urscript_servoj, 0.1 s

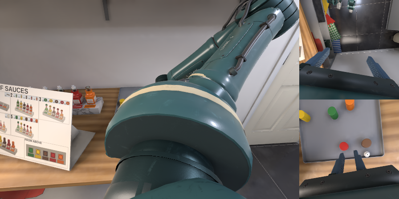R joints 47 134 -95 129 -122 35 86, 139 -581 958, 17 -34 -92, -91 -41 -2, 28. L joints 135 35 -114 86 126 -97 46, 459 189 1254, 0 0 -100, 0 100 0, 110. Torso joints 455. Base. Head -76 36. Camera 51 -85 1398, 20 -78 -59, -97 -25 0
servoj([0.8178, 2.3448, -1.6533, 2.2597, -2.1261, 0.6187, 1.4931]) # right
rq_move(191) # right
servoj([2.3606, 0.6092, -1.9827, 1.5083, 2.1930, -1.6962, 0.8033]) # left
rq_move(0) # left
set_torso([0.455])
set_base([0.000, 0.000, 0.0000])
set_head([-1.3223, 0.6326])

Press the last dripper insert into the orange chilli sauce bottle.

servoj([0.8694, 2.4090, -1.8381, 2.2611, -2.2331, 0.5475, 1.5286]) # right
set_base([0.000, 0.000, -0.0001])
